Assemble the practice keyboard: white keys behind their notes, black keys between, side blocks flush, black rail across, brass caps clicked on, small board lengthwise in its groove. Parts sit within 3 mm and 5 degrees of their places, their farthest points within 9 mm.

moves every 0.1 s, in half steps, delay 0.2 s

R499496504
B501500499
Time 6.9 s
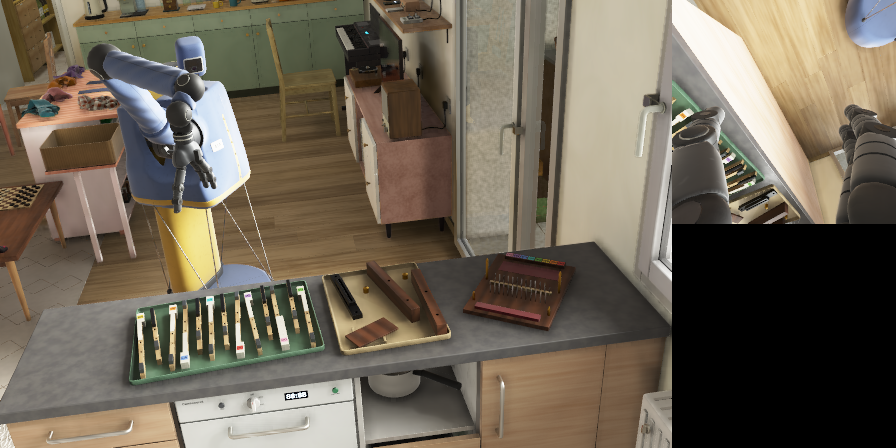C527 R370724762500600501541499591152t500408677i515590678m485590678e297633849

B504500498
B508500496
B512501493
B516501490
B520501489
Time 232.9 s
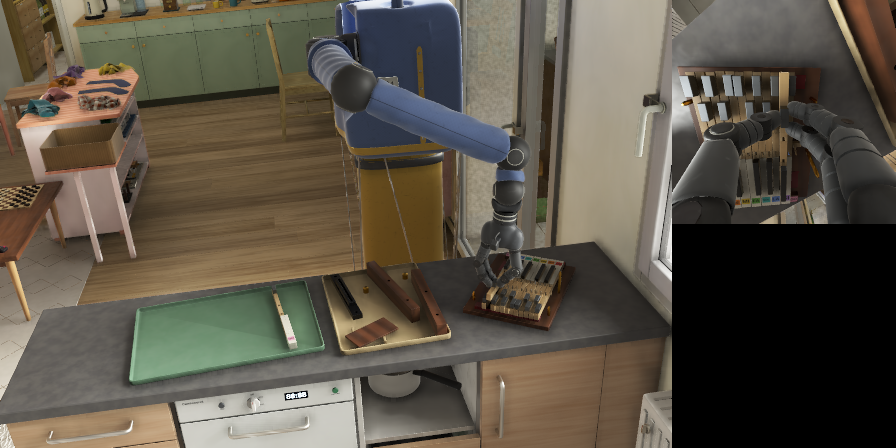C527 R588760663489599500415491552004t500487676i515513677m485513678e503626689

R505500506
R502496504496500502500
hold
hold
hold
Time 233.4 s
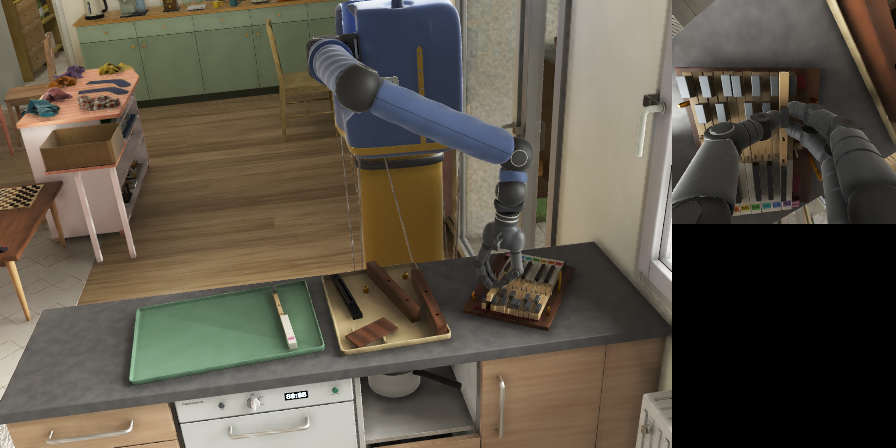C527 R589761664487599498416490553004t500487676i515513677m485513678e505627689

hold
hold
R500498504
R500500504
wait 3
Rt500513494i500489495m500487494
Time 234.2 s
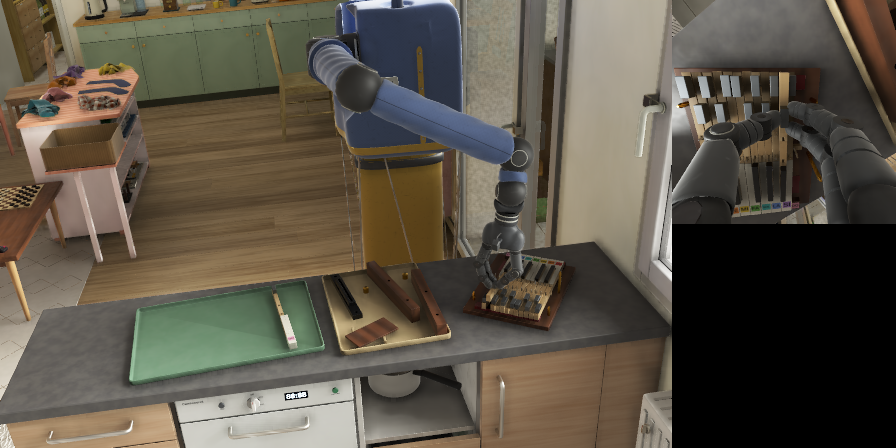C527 R589761664487599498416490553004t500487676i515513677m485513678e506627689

Rt500499500i500499500m500499500
Rt500499500i500501500m500501500
Rt500498500i500503500m500503500
Rt500498500i500504500m500503500
hold
Ri500501500m500503500
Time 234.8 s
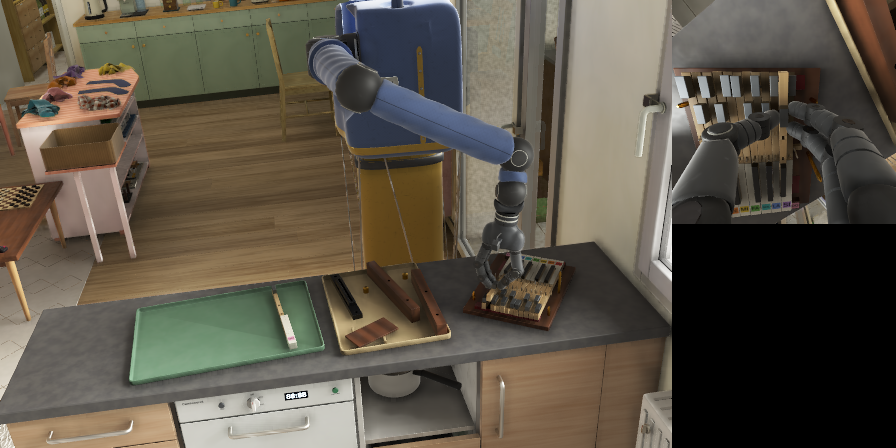C527 R589761664487599498416490553009t500484676i515515677m485515679e506627689

hold
hold
hold
R502484504
R500468504t500498500i500501500m500502500
R488450503500504500500t500497500i500502500
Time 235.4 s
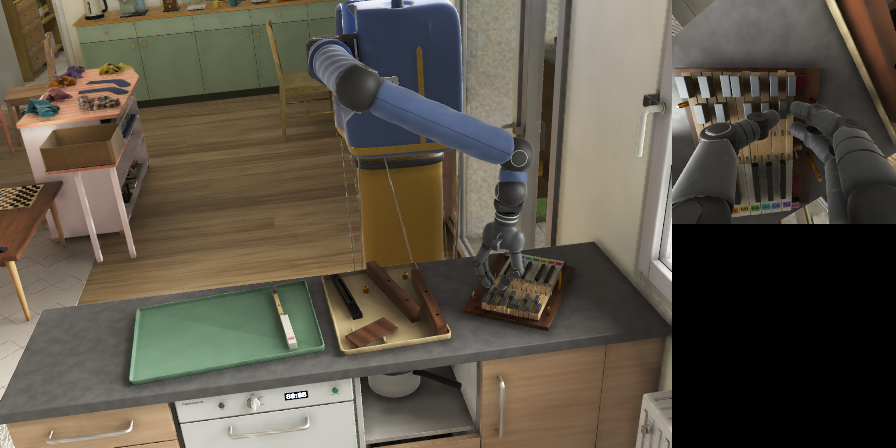C527 R589761664487599498416490553013t500482676i515517677m485519679e506627689

R473440507500512500500m500501499e474442505
R439454514500528498500t500498500e444444502
R404476520502542498500i500501500e405474496
R380494522502552498500i500501501e373504493
R370500523502556498500e361514498
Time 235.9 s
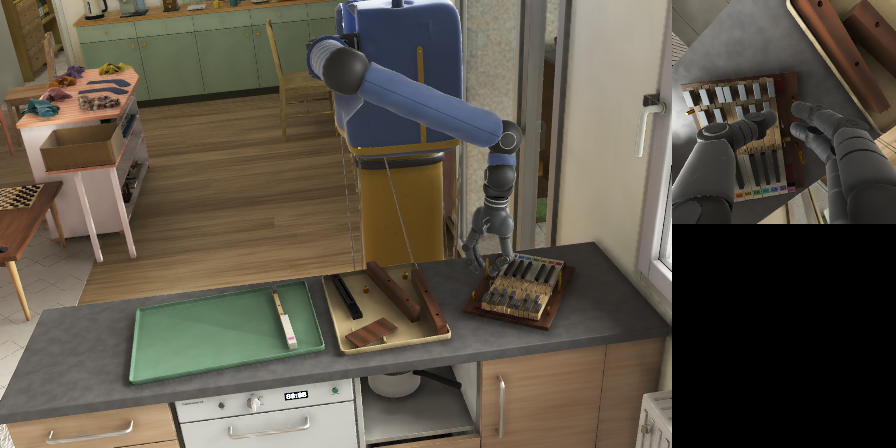C527 R579749666487599499424491564018t500479676i515519677m485520678e498616690

R370504525502556498500e358520504
R374502527502556498500e357520513
R376500527502556498500e357522521
R376502529502556498500e358518530
R372502527500558498500
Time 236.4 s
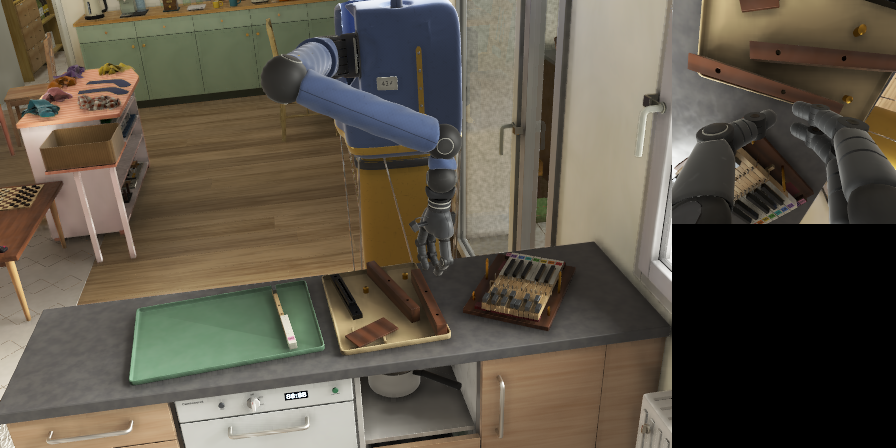C527 R545750672492600505465492593018t500479676i515520678m485520678e461617691

R372502527500556500500
R372502525500556500500
R374502525500556500500e372516561
R374502527500556498500e375514571
R374500527498556498500e376512581
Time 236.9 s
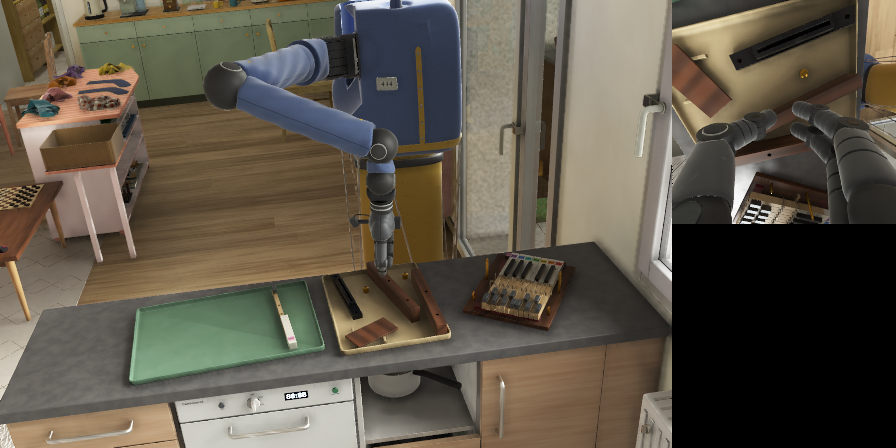C527 R510751679497600507518494598018t500479676i515520678m485520678e422622703

R376502527498554500500
R374500527498556500500
R374500527498556500500e392518599
R374502527498556500500e402516602
R374502525498556500500e410516606
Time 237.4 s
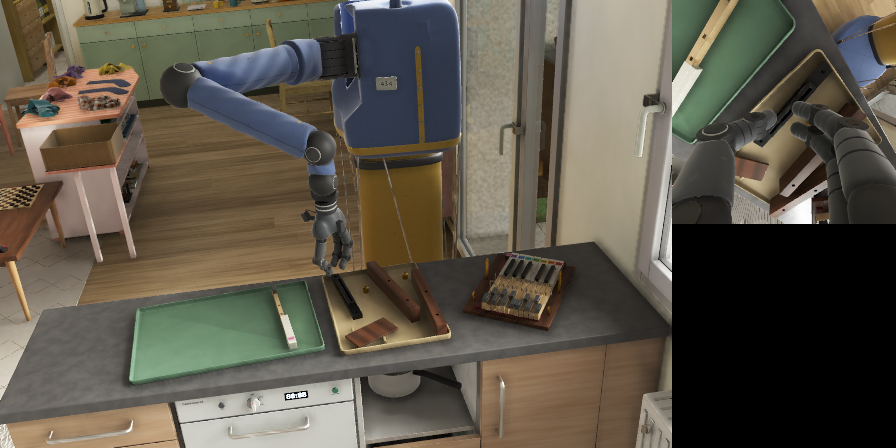C527 R475752685502600505564495576018t500479676i515520678m485520678e388626725

R378502524498554500500
R382504524498552502500
R394512523498546502500
R427530515498532502500
R459546510500520502500
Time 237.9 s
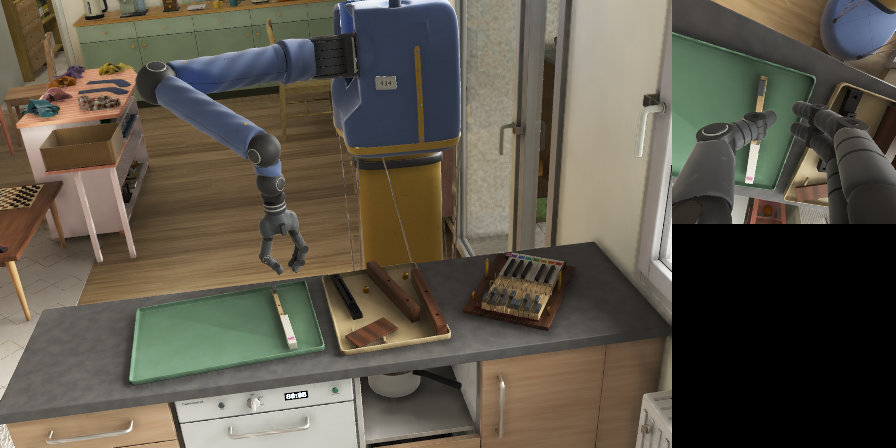C527 R442754692504600502593496536018t500479676i515520678m485520678e364630754

R484544504
R498532502
R502518504
R502508504
R502502502
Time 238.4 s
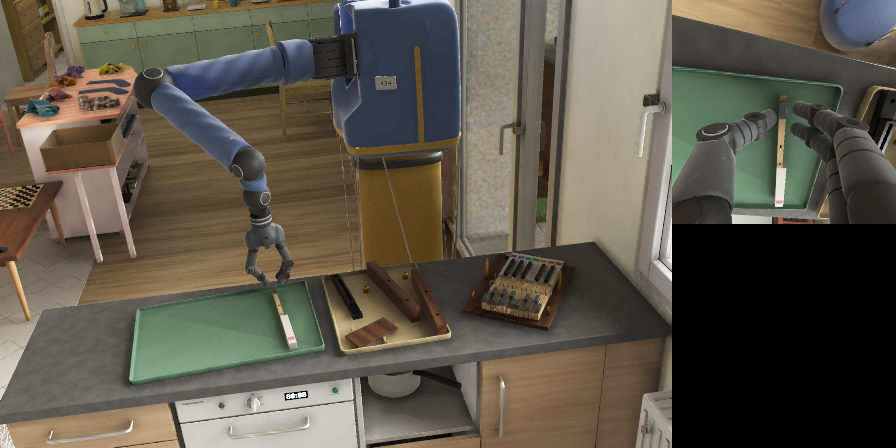C527 R433764693503600502597496524018t500479676i515520678m485520678e359636762

hold
hold
hold
hold
hold
R504496502
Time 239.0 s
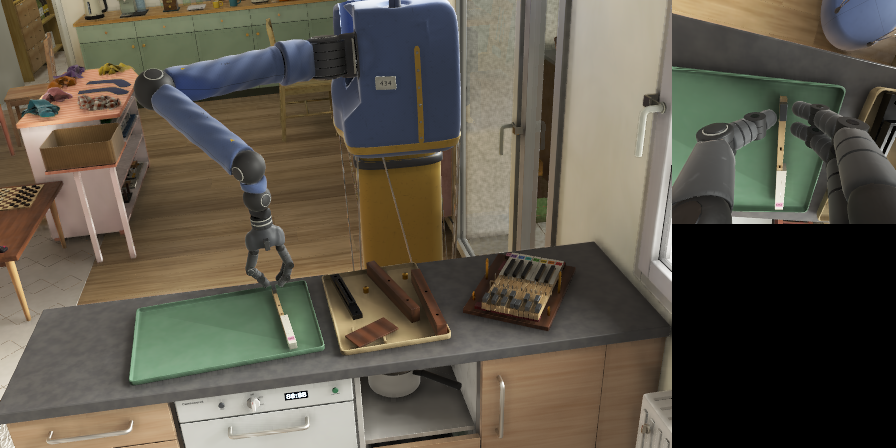C527 R433765693503600501597496524018t500479676i515520678m485520678e359637761

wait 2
R502496504
hold
R502498502
R502510502
R502522504
